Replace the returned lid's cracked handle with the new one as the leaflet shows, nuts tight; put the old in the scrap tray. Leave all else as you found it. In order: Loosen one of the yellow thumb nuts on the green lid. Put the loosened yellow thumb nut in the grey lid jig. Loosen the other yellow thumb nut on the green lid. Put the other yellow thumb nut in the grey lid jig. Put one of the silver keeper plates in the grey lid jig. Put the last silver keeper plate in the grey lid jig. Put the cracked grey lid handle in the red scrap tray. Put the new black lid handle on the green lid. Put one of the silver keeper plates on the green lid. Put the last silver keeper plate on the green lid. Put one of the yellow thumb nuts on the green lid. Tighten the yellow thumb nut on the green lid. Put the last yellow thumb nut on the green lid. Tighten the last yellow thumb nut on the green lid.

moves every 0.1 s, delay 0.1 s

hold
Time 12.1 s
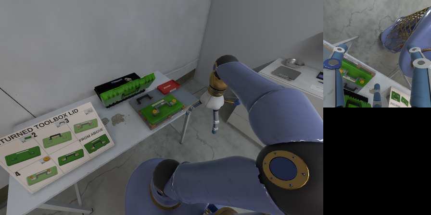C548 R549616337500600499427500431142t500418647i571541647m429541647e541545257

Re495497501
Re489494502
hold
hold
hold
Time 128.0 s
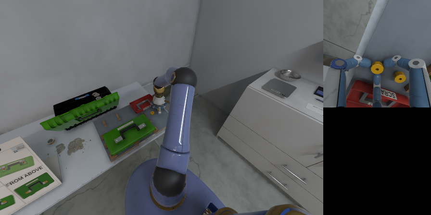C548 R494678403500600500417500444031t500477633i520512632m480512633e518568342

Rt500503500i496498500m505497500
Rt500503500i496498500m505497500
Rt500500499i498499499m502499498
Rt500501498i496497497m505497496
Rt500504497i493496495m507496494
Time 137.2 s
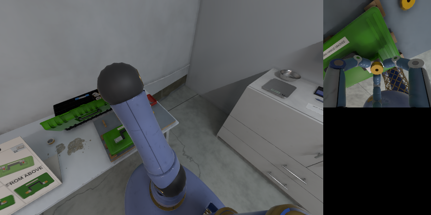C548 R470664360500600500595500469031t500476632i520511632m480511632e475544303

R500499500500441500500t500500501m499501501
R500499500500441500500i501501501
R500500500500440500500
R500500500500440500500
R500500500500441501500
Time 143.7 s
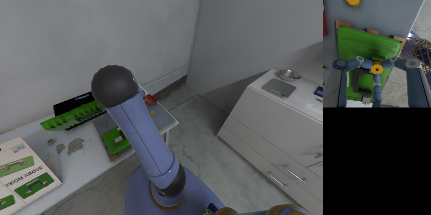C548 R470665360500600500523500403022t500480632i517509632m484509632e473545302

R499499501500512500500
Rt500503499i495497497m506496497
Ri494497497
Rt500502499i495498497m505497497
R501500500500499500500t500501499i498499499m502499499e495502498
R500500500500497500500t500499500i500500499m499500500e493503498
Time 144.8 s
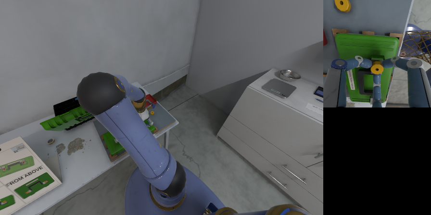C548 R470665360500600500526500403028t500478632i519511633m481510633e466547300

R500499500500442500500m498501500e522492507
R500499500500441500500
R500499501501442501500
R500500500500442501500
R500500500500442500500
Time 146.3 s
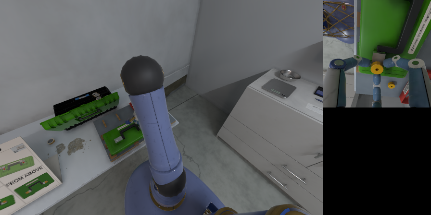C548 R470665360500600500462500593033t500475633i521512633m479512633e487542308

R500500500500442500500
R500500500501442500500
R500500500501442500500
R500500500500441500500
R500500500500441499500
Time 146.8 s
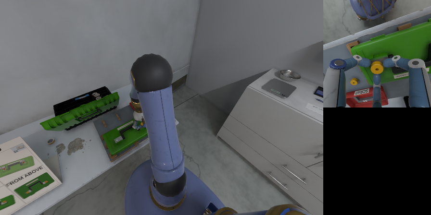C548 R469665360500600501400500509033t500475633i521512633m479512633e492542310

R500500500501442500500
R500500500500442500500
R500499500500442500500
R499499500501442500500
R500500499501442500500
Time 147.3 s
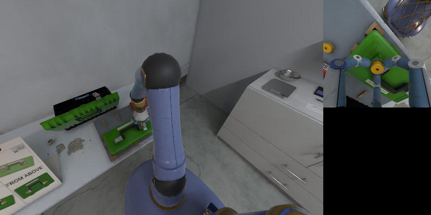C548 R469665360500600500446500416033t500475633i521512633m479512633e498543312

R500500500500442500500
R500500500500443500500
R500500500500448500500e519505509
R501501499500454500500e533510516
R501500500500464500500e543515520
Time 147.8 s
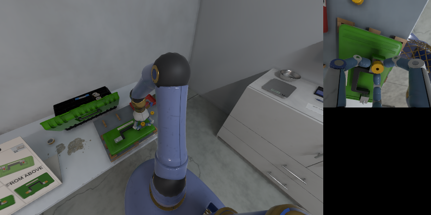C548 R469665360500600500547500412033t500475633i521512633m479512633e505544316

R500499501501481501500
R500499501
R499500500500499500500
R500500500
hold
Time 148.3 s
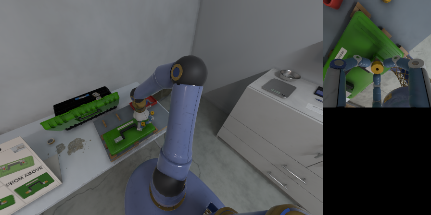C548 R469665360500600500574500433033t500475633i521512633m479512633e516548321

R500500500500501500500t500505500i496498500m504498500e504502502
R500500500500502500500t500506500m505498500e506503503
R501500500500503500500i496498500m505498500e505502503
R500500500500503500500t500504500i496498500m501500500e504502502
R500500500500503500500t500500498i498499498m503498498e504503502
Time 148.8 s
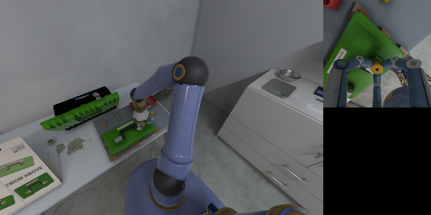C548 R469665360500600500573500431025t500480633i518510633m482511633e518549321

R501500500500504500500t500502497i495497496m505497496e504502502
R500500500500513500500t500503497i494497496m507495496e503502502
R500500500500534500500t500503498i496498497m505497497
R500499500500551500500
R500499500499558500500i495498498m505496497
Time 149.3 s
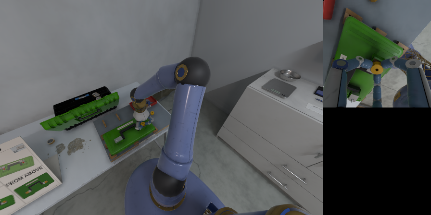C548 R469665360500600500552500414023t500480632i517509632m483510632e518549322

R500500500499559501500t500503498i494498497m506495496
R500499501500559500500t500504498i493498497
R500499501500559500500
R500499501500558500500
R500499500499558500500
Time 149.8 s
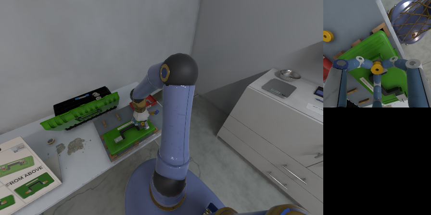C548 R470665360500600500447500415023t500480632i517509632m483510632e508545317

R500500500499559500500i493497496
R500499500500559500500
R500499500500558500500
R501500501499558500500
R501499501499559500500
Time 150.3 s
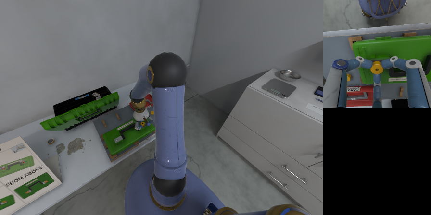C548 R469665360500600501400500508023t500481632i517509632m483510632e500543313

R500499500500559500500
R501500500500558500500
R501499500500558500500
R500499500500559500500
R501500500500559501500
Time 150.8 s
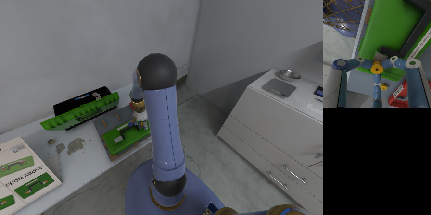C548 R470665360501600500462500592023t500480632i517509632m484510632e494543311

R501499500500559501500
R500499500499559500500
R500499500499558500500
R500499500500558500500
R501499500500559500500e494499497
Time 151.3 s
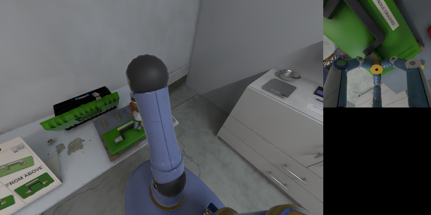C548 R470665360500600499565501576023t500480632i517509632m483510632e489543309

R500499500500559500500i493498496m505494496
R500499500500559500500
R500499500500549500500
R500499500500527500500
hold
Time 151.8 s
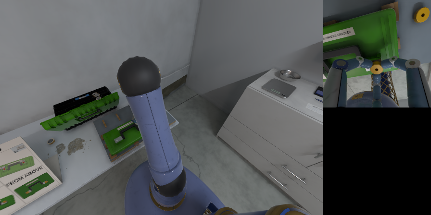C548 R470665360500600500598500481023t500480632i517508632m483509632e485543307

hold
hold
hold
hold
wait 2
R500499500500506500500t500505498i491498495m507493495
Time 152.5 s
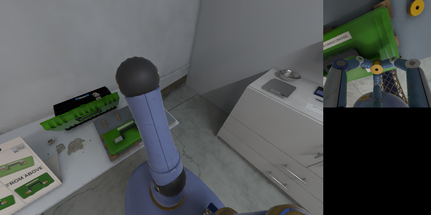C548 R470665360500600500597500474023t500480632i517508632m483509632e484543307

R500499500500513500500t500508496i487495492m511491492
R500499500500520500500t500509495i486495491m512490491
R500499501500526500500
R500500500500531500500
R500500500500534500500
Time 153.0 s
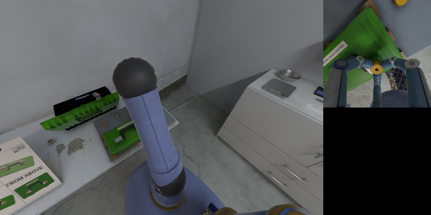C548 R470665360500600500583500444021t500481632i516508631m484510632e483543306

R500500501500535500500
R500500501500535500500
R500500501499533500500i485498491m510487491
R500500500499528500500e488503496
R499499500500517500500i485500492m508484491
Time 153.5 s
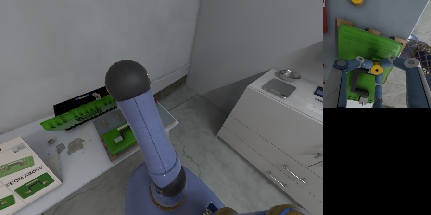C548 R470665360500600500535500406021t500481632i517504631m486513632e479544305

R499499500
Ri484503492m507482490
hold
Rt500506496i489500494m508487492
Rt500502499i496501498m503495498
R500499501500499500500t500499500i501500500m500500501e495501499
Rt500499500i501501500m499500500e494502498
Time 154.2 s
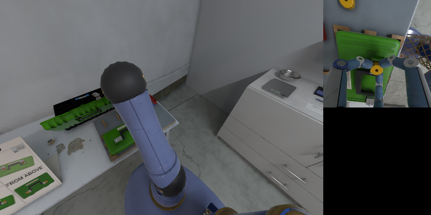C548 R470665360499600500525500403022t500481632i517503631m486514631e477544304

Rt500498500i501501500m498499500
R500499500t500497500i501502500m498499500
R500496500t500494500i505505500m494500500e495500496
R500489500500498499500i505507500m493500499e496498492
R500483502500492499500i503506501m493499500e503496491
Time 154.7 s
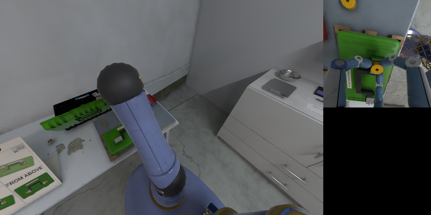C548 R470664360499600500526501403029t500477632i520506631m483516633e475544302

R504482510500473500500t500499501i501504501m496498500e510497499
R507486519500453500500i500502501
R509492525500445500500i500502500m500499500
R510498528500443500500i500501500
R510501529500443500500
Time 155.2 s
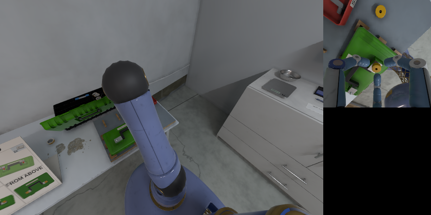C548 R472657367500600500576500435037t500473633i523512632m477514632e479543304

R510502528501443500500
R510501528501443500500
R510502529501443500500
R510505528501443500500
R510508527501443500500
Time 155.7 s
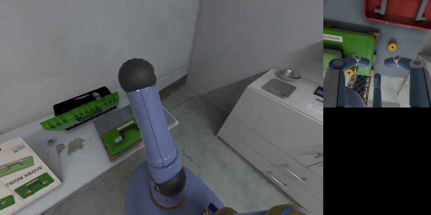C548 R478657383500600499593500536037t500473633i523513632m477514632e483548317

R508514523501443500500
R506521518501444500500
R504524511501447500500
R502523506500454501500
R501514502500472501500
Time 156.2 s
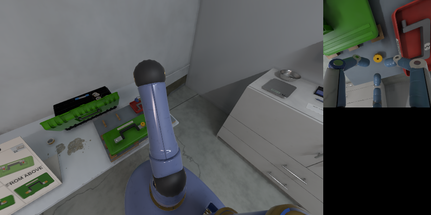C548 R482666394501600500516500599037t500473633i523513632m477514632e489555329

hold
R500500499501499500500
hold
hold
R500508500
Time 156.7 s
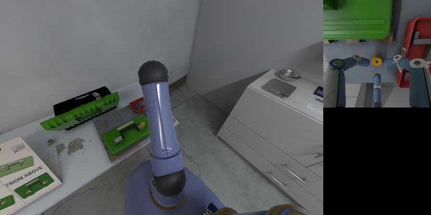C548 R482670394500600500491500600037t500473633i523513632m477514632e491557331

R501516499
R501518499
R500514500
R500508500
R500503500
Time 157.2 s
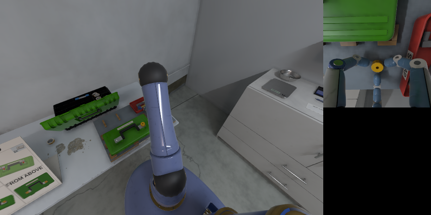C548 R482677394500600500491500600037t500473633i523513632m477514632e491560334

hold
hold
Rt500503499i498499500m502498500
R500499500t500505499i496498500m504497500
Rt500505500
Ri496498500m504498500
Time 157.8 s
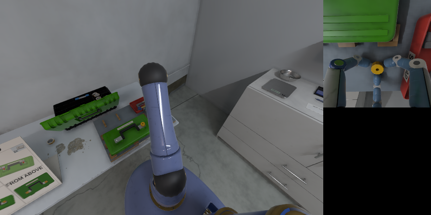C548 R482678394500600500491500600033t500476632i521512632m478512632e491560335

Rt500503500i496498500m504498500
Rt500503500i496498500m504498500
Rt500503500i498499500m501499500
Rt500500499i498499499m502499499
Rt500501498i495497497m504497497
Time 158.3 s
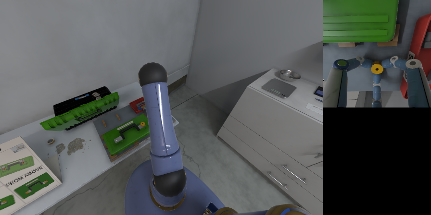C548 R482677394500600500491500600024t500480633i517510633m482510633e491560335

Rt500503497i493496495m507496495
R500499500t500504497
R500492500500499500500t500504498
R500483500500494500500i494497497m506497497
R500473500500476500500
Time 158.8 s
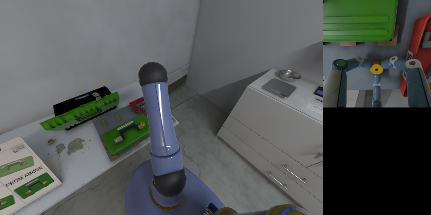C548 R482675394500600500489500599023t500480632i516509632m483509631e491559334

R499467499500458499500
R496464495500448499500
R492465489500444500500
R486475481500443500500
R479486474500444500500
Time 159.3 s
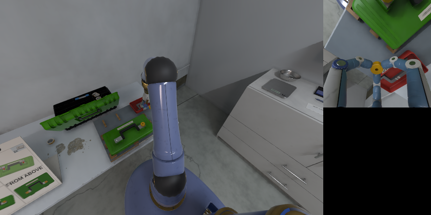C548 R479658391500600501418500558023t500480632i516509632m483509631e497551326

R475494470500444499500
R476498469500444499500
R475500469500444500500
R475501468499443500500e505495492
R475501468499443500500e505496494
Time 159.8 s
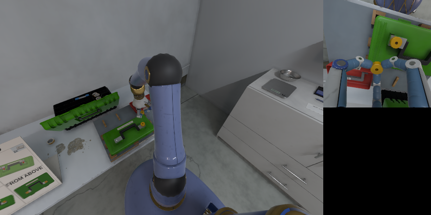C548 R466656375500600501410501457023t500480632i516509632m483509631e499546318

R475500469500444500500
R475500469500444500500
R476501468500444500500
R476501469499444500500
R475500469499444500500
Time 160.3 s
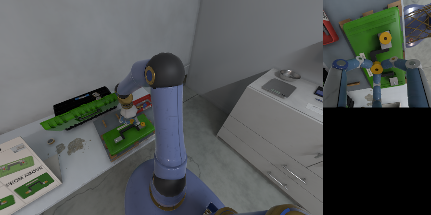C548 R453656358500600501494501400023t500480632i516509632m483509631e500544314

R475500469500444500500
R475501468500444501500
R476501469499446501500e504507513
R478501471499449500500e511515527
R481500476500456500500e514521535
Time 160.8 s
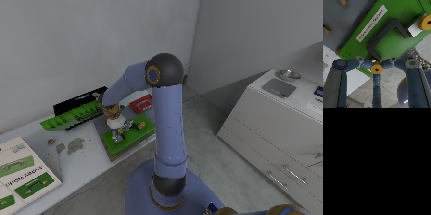C548 R439657341500600500583500444023t500480632i516509632m483509631e500545316

R485500482500467501500e512523534
R492500490500482501500e507516521
R498500497499494500500e502506508
hold
hold
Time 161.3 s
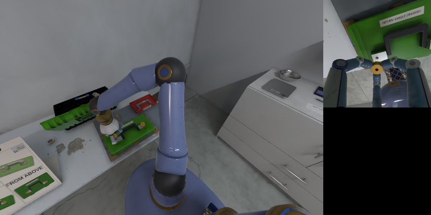C548 R434657335500600500599500483023t500480632i516509632m483509631e504553329

R500500500
hold
hold
R500501500
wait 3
R500503500501500500500e500503503
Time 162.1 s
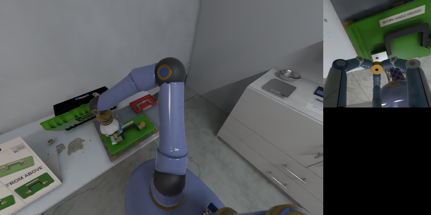C548 R434657335500600499598500483023t500480632i516509632m483509631e504553329

R500507500502500501500e500505506
R499509500502500501500e499506507
R499508500e499506506
R500507500501500500500e498505505
R501507500e498503503
